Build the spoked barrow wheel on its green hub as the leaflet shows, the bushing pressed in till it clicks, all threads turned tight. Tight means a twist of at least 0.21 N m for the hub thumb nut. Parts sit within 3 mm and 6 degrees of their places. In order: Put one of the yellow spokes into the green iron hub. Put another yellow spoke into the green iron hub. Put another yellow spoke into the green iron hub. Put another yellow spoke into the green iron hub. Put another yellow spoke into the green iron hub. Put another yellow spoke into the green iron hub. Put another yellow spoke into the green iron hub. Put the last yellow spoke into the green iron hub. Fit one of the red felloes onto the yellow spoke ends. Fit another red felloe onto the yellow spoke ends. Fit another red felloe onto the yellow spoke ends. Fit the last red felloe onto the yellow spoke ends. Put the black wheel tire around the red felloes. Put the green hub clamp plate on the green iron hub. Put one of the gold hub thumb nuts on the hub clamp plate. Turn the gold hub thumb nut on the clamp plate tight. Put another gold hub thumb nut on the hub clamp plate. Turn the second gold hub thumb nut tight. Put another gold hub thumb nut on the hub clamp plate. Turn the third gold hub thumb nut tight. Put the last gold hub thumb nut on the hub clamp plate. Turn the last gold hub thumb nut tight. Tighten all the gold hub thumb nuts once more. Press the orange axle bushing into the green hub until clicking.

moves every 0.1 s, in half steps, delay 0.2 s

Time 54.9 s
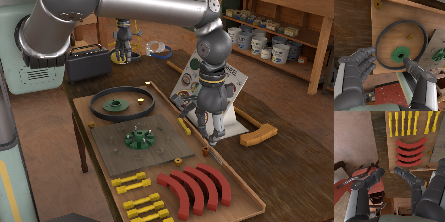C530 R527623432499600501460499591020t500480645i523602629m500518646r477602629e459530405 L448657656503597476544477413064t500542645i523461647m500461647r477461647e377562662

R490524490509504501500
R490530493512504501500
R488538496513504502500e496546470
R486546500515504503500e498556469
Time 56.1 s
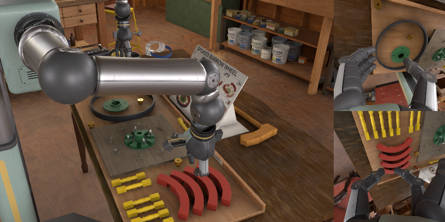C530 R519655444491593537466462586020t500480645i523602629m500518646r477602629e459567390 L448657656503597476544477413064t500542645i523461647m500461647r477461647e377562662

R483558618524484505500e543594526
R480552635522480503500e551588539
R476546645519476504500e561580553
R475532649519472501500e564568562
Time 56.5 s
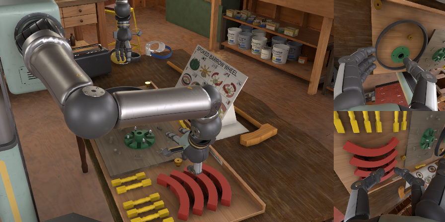C530 R514670470482584551459447574020t500480645i523602629m500518646r477602629e467588396 L448657656503597476544477413064t500542645i523461647m500461647r477461647e377562662

R470524653516468499500e567562575
R464514651512466496500e570548584
R460504650510462493500e571536594
R455498642509460491500e570520601
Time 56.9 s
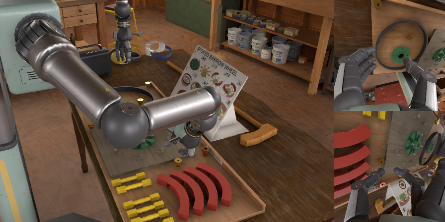C530 R508676503469578555444439555020t500480645i523602629m500518646r477602629e482601411 L449657656503597476544477413064t500542645i523461647m500461647r477461647e376562662

R453494628505460489500e566504603
R453492618502460487500e561492607
R454490607500460483500e556480611
R457490592497460480500e549466611
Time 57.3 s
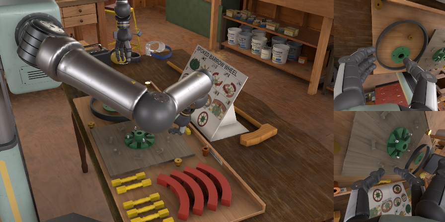C530 R497675533459578547425442532020t500480645i523602629m500518646r477602629e496602434 L448657656503597476544477413064t500542645i523461647m500461647r477461647e376562662

R459490579493460478500e542456613
R466492565493462475500e533452609
R473494552491466474500e523450602
R481496541491468474500e514446594
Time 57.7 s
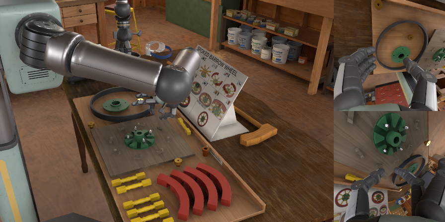C530 R489674551460586531411456509020t500480645i523602629m500518646r477602629e505594458 L448657656503597476544477413064t500542645i523461647m500461647r477461647e376562662

R489496529490470473500e508442589
R497494522489472475500e501440584
R503494517489474475500e498444579
R509494511489476475500e492448570
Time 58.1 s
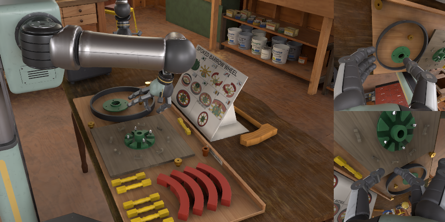C530 R486674559472595516404474489020t500480645i523602629m500518646r477602629e507581477 L448657656503597476544477413064t500542645i523461647m500461647r477461647e376562662

R513494506490480476500e490450559
R515494503491482479500e486454554
R516492502492484480500e486462544
R514492500493488483500e487470535
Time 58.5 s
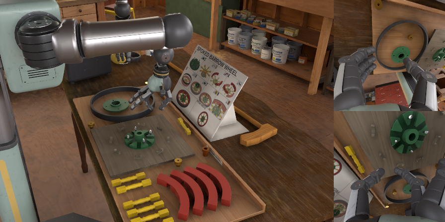C530 R489673561488599506404490475020t500480645i523602629m500518646r477602629e504570490 L448657656503597476544477413064t500542645i523461647m500461647r477461647e376562662

R513492499495492487500e488476531
R511494498495494489500e490482525
R507496497497494493500e492490519
R504496498
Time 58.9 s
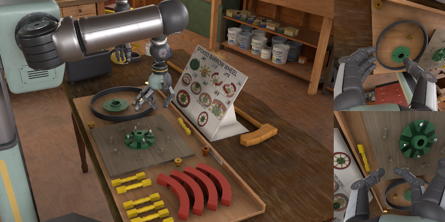C530 R492672562498600501405499468020t500480645i523602629m500518646r477602629e502564496 L448657656503597476544477413064t500542645i523461647m500461647r477461647e376562662

hold
hold
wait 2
R500500497498500499500
hold
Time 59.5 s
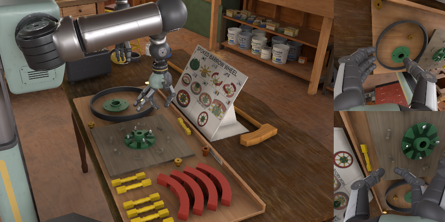C530 R493671562499600500406500467020t500480645i523602629m500518646r477602629e501563497 L448657656503597476544477413064t500542645i523461647m500461647r477461647e376562662

hold
R513504502
R532510510
R558520522
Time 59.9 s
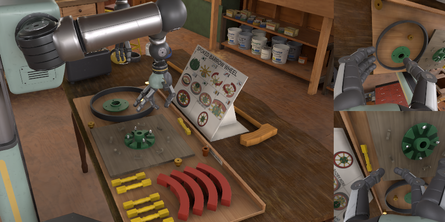C530 R493672562500600499406500467020t500480645i523602629m500518646r477602629e501564498 L448657656503597476544477413064t500542645i523461647m500461647r477461647e376562662

R580532532
R582546533503500500500
R569554527
R547550516
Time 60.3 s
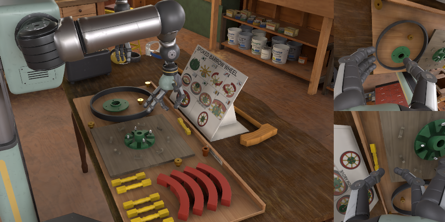C530 R507678568500600500406499467020t500480645i523602629m500518646r477602629e499570504 L448657656503597476544477413064t500542645i523461647m500461647r477461647e376562662

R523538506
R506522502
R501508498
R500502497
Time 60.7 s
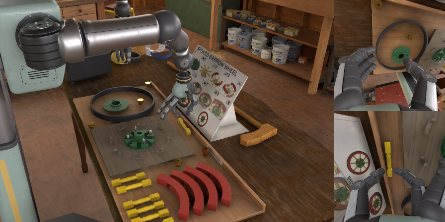C530 R516688571500600500406500467020t500480645i523602629m500518646r477602629e497577509 L448657656503597476544477413064t500542645i523461647m500461647r477461647e376562662

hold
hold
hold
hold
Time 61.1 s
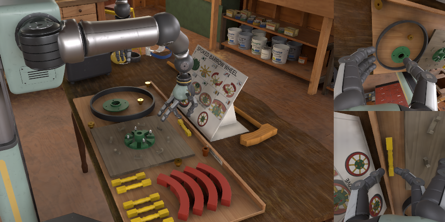C530 R516689571500600501406500467020t500480645i523602629m500518646r477602629e497578509 L448657656503597476544477413064t500542645i523461647m500461647r477461647e376562662

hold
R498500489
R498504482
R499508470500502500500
